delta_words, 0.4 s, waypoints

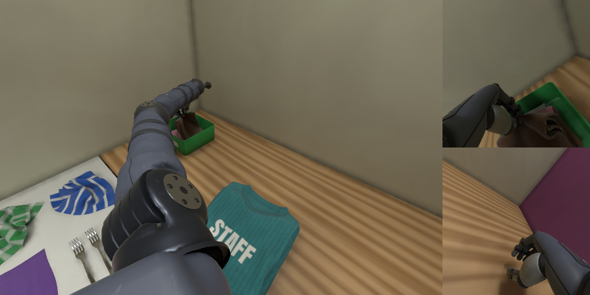R 474 528 -204, 25 97 9, 91 -26 32, 22, tips 15 28 124, 21 65 125, 4 65 125, -12 66 122, -28 68 110. L -203 441 831, -13 98 11, 76 17 -62, 0, tips 8 -36 124, 22 -48 125, 3 -53 127, -12 -47 121, -28 -49 109. Base. Head 63 39. Camera 601, 0 63 78, 100 0 0

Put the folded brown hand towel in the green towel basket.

R right 0 close 1t500499500i500501500m500500500r500500500l500500500 L left 10 down 7 away 7 tipaway 1 ccw 1 tipleft 1t508481493i498509497m501507496r500500500l500500500 B500500500 E500500
